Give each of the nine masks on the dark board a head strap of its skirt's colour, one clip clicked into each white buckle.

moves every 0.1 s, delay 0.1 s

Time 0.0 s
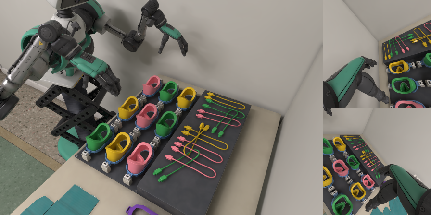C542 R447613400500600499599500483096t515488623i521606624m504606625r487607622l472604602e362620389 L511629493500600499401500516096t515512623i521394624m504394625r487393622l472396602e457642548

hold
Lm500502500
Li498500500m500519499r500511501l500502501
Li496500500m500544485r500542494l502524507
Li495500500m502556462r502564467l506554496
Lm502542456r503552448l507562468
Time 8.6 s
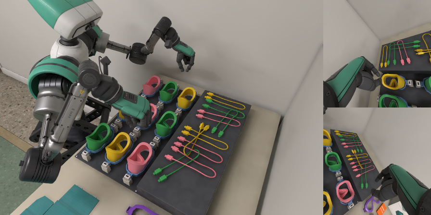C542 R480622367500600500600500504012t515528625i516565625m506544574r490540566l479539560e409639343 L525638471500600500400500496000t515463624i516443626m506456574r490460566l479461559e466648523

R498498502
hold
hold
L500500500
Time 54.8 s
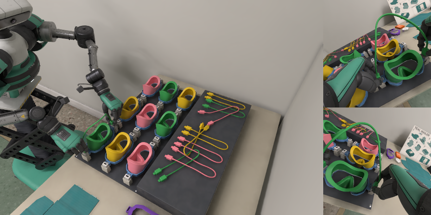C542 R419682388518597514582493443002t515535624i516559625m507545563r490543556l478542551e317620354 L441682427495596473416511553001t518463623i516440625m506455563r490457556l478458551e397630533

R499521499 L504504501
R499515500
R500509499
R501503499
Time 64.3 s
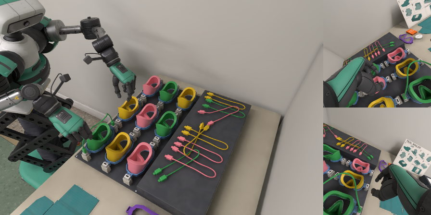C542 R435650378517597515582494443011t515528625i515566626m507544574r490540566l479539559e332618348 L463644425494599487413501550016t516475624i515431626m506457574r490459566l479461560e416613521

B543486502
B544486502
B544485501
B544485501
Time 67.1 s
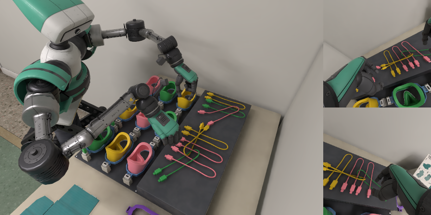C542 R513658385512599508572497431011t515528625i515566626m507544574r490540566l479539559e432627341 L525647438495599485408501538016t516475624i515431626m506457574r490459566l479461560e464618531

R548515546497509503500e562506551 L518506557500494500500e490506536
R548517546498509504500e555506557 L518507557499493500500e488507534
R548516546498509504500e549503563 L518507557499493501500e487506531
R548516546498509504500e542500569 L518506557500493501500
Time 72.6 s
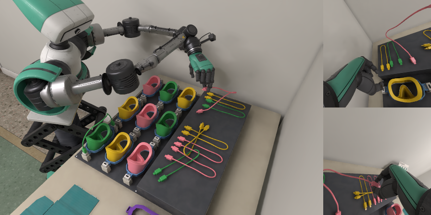C542 R541625430514593467535464413002t515535624i515561626m507544564r490541557l479541551e463600410 L545660481497598483402500519016t516475624i515431626m506457574r490459566l479461560e458625548

R481437507487506496500e474453535 L517531450e518509457
R484444505490505496500r500502499l500501500e476466533 L515527457500500499500e513506460
R488460505493504498500e484483525 L511518469
R493477502495502499500e491492515 L506510482
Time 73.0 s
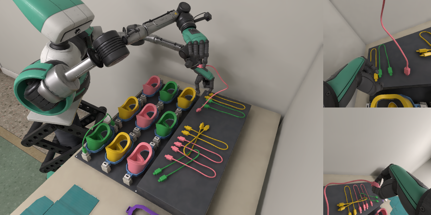C542 R534603431516587453526450417003t515535624i515561626m507545562r490543556l478542551e454586422 L551670464496598483402500519016t516475624i515431626m506457574r490459566l479461560e464628532

R497491501 L502505492
L501501498
hold
hold
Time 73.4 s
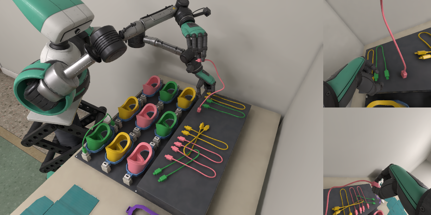C542 R534600431515586451526448418003t515535624i515561626m507545562r490543555l478542551e454585423 L552672462497598483402500519016t516475624i515431626m506457574r490459566l479461560e464628530

hold
hold
hold
hold
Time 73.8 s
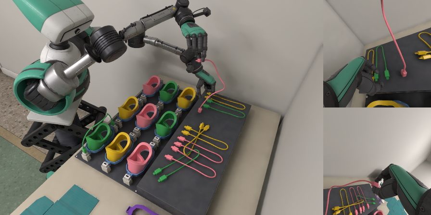C542 R534600431515586451526448418003t515535624i515561626m507545562r490543555l478542551e454585423 L552671462497598483402500519016t516475624i515431626m506457574r490459566l479461560e464628530

hold
hold
R499499500
hold
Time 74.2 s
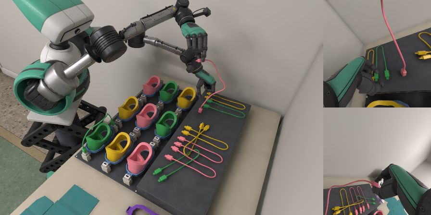C542 R534600431515586451526448418003t515535624i515561626m507545562r490543555l478542551e454585423 L552671462497598483402500519016t516475624i515431626m506457574r490459566l479461560e464628530

hold
L498500496499501501500
L496502490499503502500
L493504481498506504500
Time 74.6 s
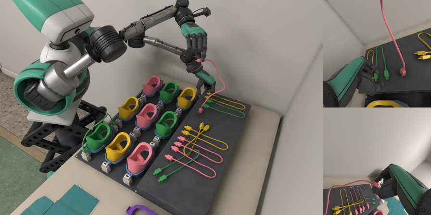C542 R534600432515586451526448418003t515535624i515561626m507545562r490543555l478542551e454585423 L551672461495598482402499521016t516475624i515431626m506457574r490459566l479461560e464628530

L491506474496509506500
L490506471495510506500
L490506472496510506500
L492504476498507504500
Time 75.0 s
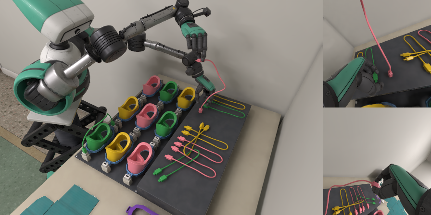C542 R534600431515586451526448418003t515535624i515561626m507545562r490543555l478542551e454585423 L547674450485596478406493533016t516475624i515431626m506457574r490459566l479461560e465631522

L493503481
L495502487
L496501491
L498500495
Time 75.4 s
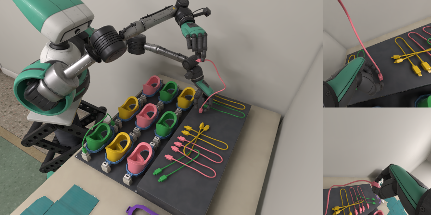C542 R534600431515586451526448418003t515535624i515561626m507545562r490543555l478542551e454585423 L545675444483596478407492536016t516475624i515431626m506457574r490459566l479461560e465631518

L499500498
Rt502511497
hold
hold
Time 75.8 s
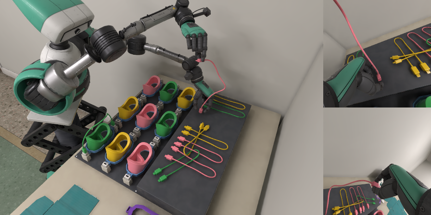C542 R534600432515586451526448418003t515535624i515561626m507545562r490543555l478542551e454585423 L545675443483596478407492536016t516475624i515431626m506457574r490459566l479461560e465632517

hold
Rt502513496i502487495 Lt500497500i500505500
Ri502486495 Lt500496500
Li500506500
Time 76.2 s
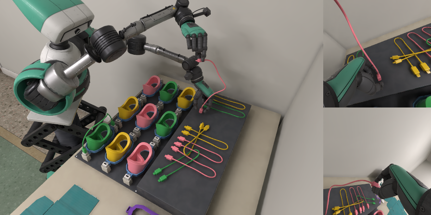C542 R534600431515586451526448418003t516535624i515560625m507545562r490543555l478542551e454585423 L545675443483596478407492536013t516473624i515434626m506457574r490459566l479461560e465632518

Lt499496500i500506500
Li500506500
Lt500497501i501506500
Lt500497501i501506500
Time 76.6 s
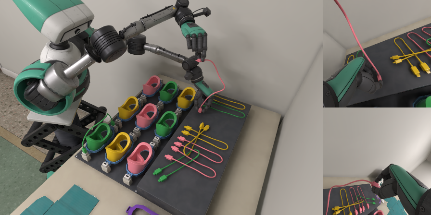C542 R534600431515586451526448418003t516535624i515560625m507545562r490543555l478542551e454585423 L545675443483596478407492536006t515470624i516441626m506457574r490459566l479461560e465632518

Lt500499500i500503499
Lt501494498i501507498m500500499r500500499l500500499
Lt501489496i502511496m500500497r500500497l501500497
L500498500t501486495i502512495
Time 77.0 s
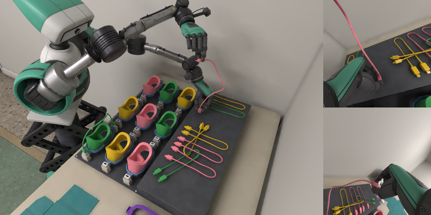C542 R534600431515586451526448418003t516535624i515560625m507545562r490543555l478542551e454585423 L545675443483596478407492536005t515469624i516443626m506457573r490460565l479461559e465631518

L500494501t501487496m500500497r500500497l501499497
L501487503t501486496i502514495m500500497r500500497l501499497
L504479508m500500497
L507475512m500500497r500500497l500500498
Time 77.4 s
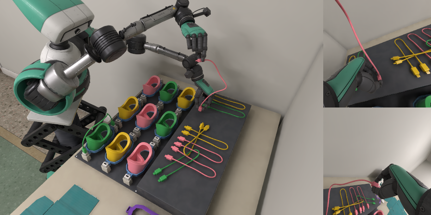C542 R534600431515586451526448418003t516535624i515560625m507545562r490543555l478542551e454585423 L546671445483596478407492536004t515469624i516443626m506457569r490460561l479460555e466630518

L508478513m500500497r500500497l500500498
L506485510
L503492505m500500497r500499497l500499498
hold
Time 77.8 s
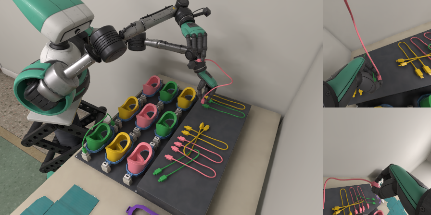C542 R534600432515586451526448418003t516535624i515560625m507545562r490543555l478542551e454585423 L548664449483596478407492536004t515469624i516443626m507456566r490460558l479460553e466627518

Lm500500497
hold
Lm500499498r499499499l500499499
B493499500
B481496500
L498498500 B470493500
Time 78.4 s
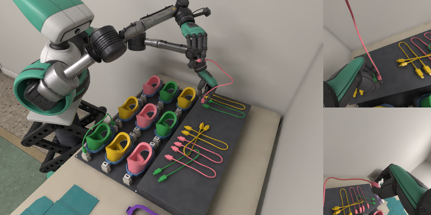C542 R533601431515586451526448418003t516535624i515560625m507545562r490543556l478542551e451585423 L547665449482596478407491536005t515469624i516443626m507455563r490458556l478458551e463627518

B470493501
B481496500
hold
hold
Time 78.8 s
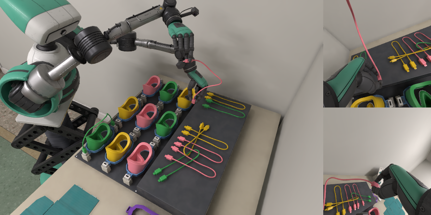C542 R519599428516586451525448418003t516535624i515560625m507545562r490543555l478542551e442585421 L534662446484596478407493536005t515469624i516443626m507455563r490458556l478458551e454627516

hold
hold
hold
hold
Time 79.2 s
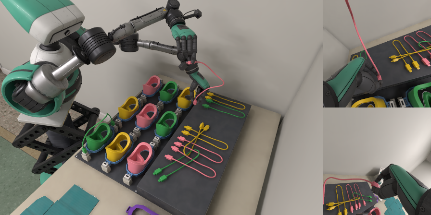C542 R524601429515586451526448418003t516535624i515560625m507545562r490543555l478542551e443585421 L538665447483596478407491536005t515469624i516443626m507455563r490458556l478458551e455627516

hold
hold
hold
Rt500513496i502487496
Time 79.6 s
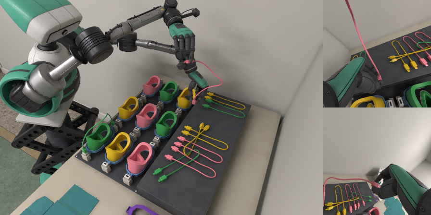C542 R523601429515586451526448418003t516535624i515560625m507545562r490543555l478542551e443585421 L537665446483596478407492536005t515469624i516443626m507455563r490458556l478458551e455627516

R496500500500499500500 L498498502
R491503500502497501500 L498498508
R484509500504495502500 L497499518500501499500
R473515499506491503500e489474457 L495497529501503498500
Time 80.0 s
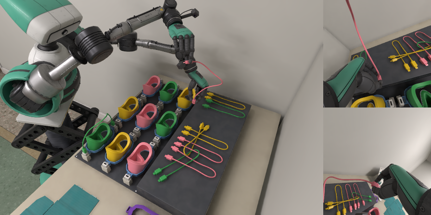C542 R521602429516586452528450418003t515535624i515561626m507545562r490543555l478542551e442582415 L537664448483596478407492536005t515469624i516443626m507455563r490458556l478458551e455627519

R463521499508487505500 L493495540501503498500
R453526500510484507500 L491493550501504498500
R449531502511482508500e481483446 L489494556501504498500
R452537510511482509500e483488461 L488497556501504498500
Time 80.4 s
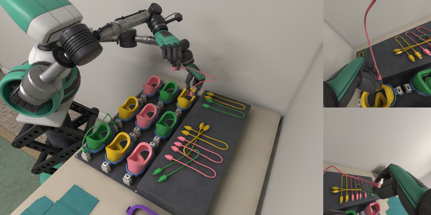C542 R506612429518592465547461421003t515535624i515561626m507545562r490543555l478542551e436573394 L534663465485597480409495540005t515469624i516443626m507455563r490458556l478458551e451629537

R458540519509484509500e492496477 L486498551501504498500e480502543
R467543532507487509500e505506496 L483501544501503498500e479501538
R475545540506490507500e513510512 L482504539501503498500
R479547546505491507500e517514523 L481506535
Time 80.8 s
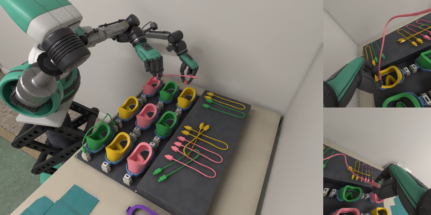C542 R491628439513597479566476429003t515535624i515561626m507545562r490543556l478542551e436573390 L528662485489598482410497544005t515469624i516443626m507455563r490458556l478458551e442630553

R481546547504491506500e517515528 L481505534500502499500
R481545547504491506500e516517531 L480505533500502499500
R481544548504491506500e515519533 L480503532500503499500
R482543550504491506500e516525534 L479505531
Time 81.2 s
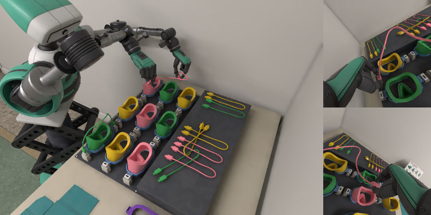C542 R484647458508599486576485437003t515535624i515561626m507545562r490543555l478542551e443580403 L521665498490598483412499547005t515469624i516443626m507455563r490458556l478458551e433632564

R485541551504491506500t502513496e518534534 L480503530501502499500t502487496i502513495r500499499
R487537548504492506500e520544529 L481503527501502499500
R490532543503493505500e519550526 L483502524500502499500
R493523533502495503500e513543518 L487501517
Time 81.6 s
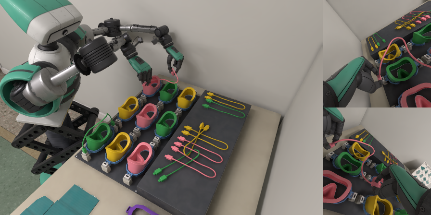C542 R477663478500600491584495446003t516535624i515561626m507545562r490543555l478542551e450596415 L513666510492598484413500549005t515469624i516443626m507455563r490457556l478458551e423632572

R495515522502497502500e508532512 L491501511500501500500
R498506510e504517504 L495499505
R499502503501499500500e501505502
hold
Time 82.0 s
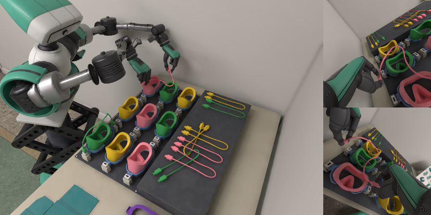C542 R476669486498600492586498449003t516535624i515561626m507545562r490543555l478542551e452605419 L509667514492598484413501550005t515469624i516443626m507455563r490457556l478458551e420631574

hold
hold
hold
R501502500e502506498
R502505500t501511497i502489497e503511498
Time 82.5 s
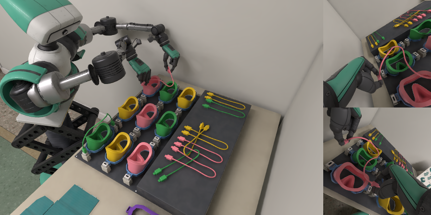C542 R476669486498600492586498450003t516535624i515561626m507545562r490543555l478542551e452605418 L509667514492598484413501550005t515469624i516443626m507455563r490457556l478458551e420631574

R504509500t500509497i501491497e503512498
R504510500500499500500t500507498e503513498
R502511500i501492498m499500501r500500501e503514499
R501510500t500506498i501493498m499500502r500499502l501499501e503515498
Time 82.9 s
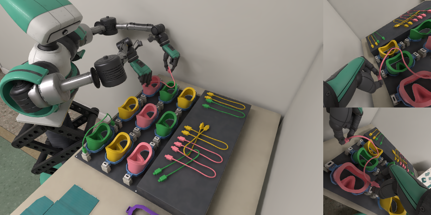C542 R477673486498600492587498450003t516534624i515561626m507545562r490543556l478542551e453610418 L509667514492598484413501550005t515469624i516443626m507455563r490457556l478458551e420631574

R501509501501500499500i501494498m500499503l501499502e502512500
R501509502r500499502e502514501
R502508503t501505499m500499502l500499502e501512503
R502508504i501494499m500500502r500500502e500512504
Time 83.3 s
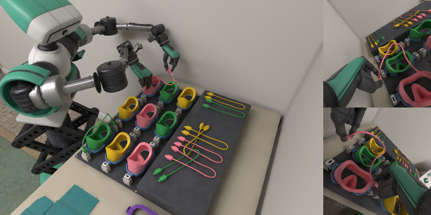C542 R477676486499600493587497450003t514534624i515561625m507544565r490542558l479541553e454616418 L509667514492598484413501550005t515469624i516443626m507455563r490457556l478458551e420631574

R503506505500500500500e500511504
R501504504i501495499e500510503
R501502502i501494498m500500501r500499501
Rl501500501
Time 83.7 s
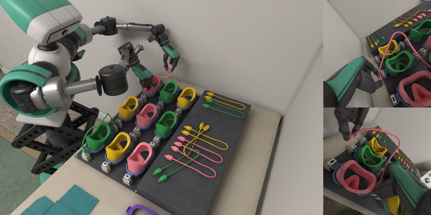C542 R478678487499600493587498450004t514534624i515561626m507544567r490542560l478540554e454619419 L509667514492598484414501550005t515469624i516443626m507455563r490457556l478458551e420631574

Rt502506499
hold
hold
Rt502509497i501490497
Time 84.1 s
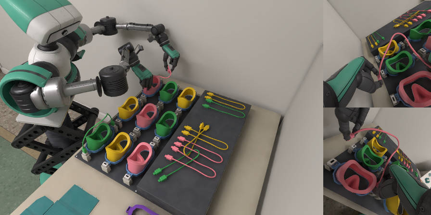C542 R478678488499600493587498450003t513534625i515561626m507544567r490541560l479540555e454619419 L509666514492598484413501550005t515469624i516443626m507455563r490457556l478458551e420631574

R500500500t503514496i502486496m500500499r499501498l500500499
R499499498t503514495m500500497l500500498
R497497495r500501497
R495495490503500498500i502486495l500501498
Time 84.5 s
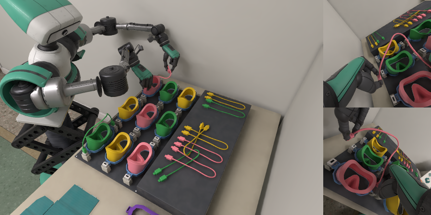C542 R478678487499600493587498450002t514535624i515561626m507544565r490542559l479540553e454619418 L509667514492598484413501550005t515469624i516443626m507455563r490457556l478458551e420631574

R492495487507501496500m500501498r500501498
R491495483513501492500
R489496482517501490500 L500499499
R490497484516501491500
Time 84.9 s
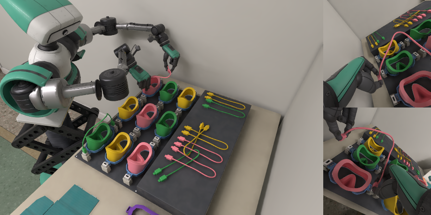C542 R475677482506600505586497450003t514534624i516560625m507545563r490543557l478541552e456619406 L510667514492598484413501550005t515469624i516443626m507455563r490457556l478458551e420631574

R492498489512501493500
hold
hold
R500500500
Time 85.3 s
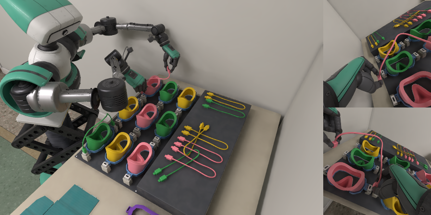C542 R473676479515597520586497449003t514534624i516560625m507545563r490543557l478541552e456620399 L510666514492598484413501550005t515469624i516443626m507455563r490457556l478458551e420631574

hold
hold
hold
L500498500
L500497500
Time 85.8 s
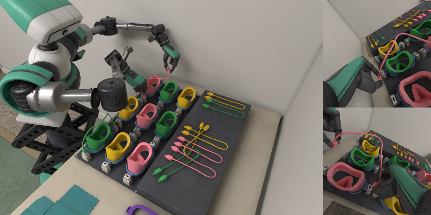C542 R473676479514597519586497449003t514534624i516560625m507545563r490543557l478541552e456620399 L510666514492598484413501550005t515469624i516443626m507455563r490457556l478458551e420631574

L499494500
L497493500501500499500
L492495501504500497500
L488499501507500496500
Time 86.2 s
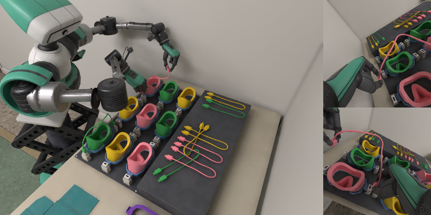C542 R473676479514597519586497449003t514534624i516560625m507545563r490543557l478541552e456620399 L508664514493599486413501550005t515469624i516443626m507455563r490457556l478458551e419630575

L483504501509500495500
L480506501511500494500
L478508502511500494500
L478508502511500493500
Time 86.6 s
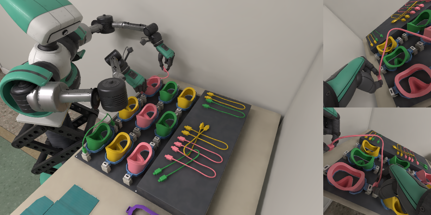C542 R473676479514597519586497449003t514534624i516560625m507545563r490543557l478541552e456620399 L501667515501600500413501550005t515469624i516443626m507455563r490457556l478458551e413629578

L480508501511500494500
L482507499510500495500
L485505497507500497500
L489503495504501498500
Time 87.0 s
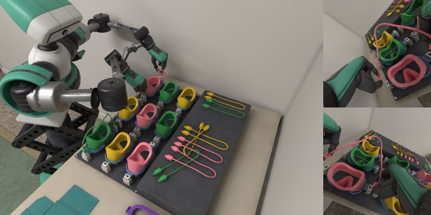C542 R473676479514597519586497449003t514534624i516560625m507545563r490543557l478541552e456620399 L495670516509599513413501550005t515469624i516443626m507455563r490457556l478458551e408629580

L493501495
L496500496
hold
L500499499
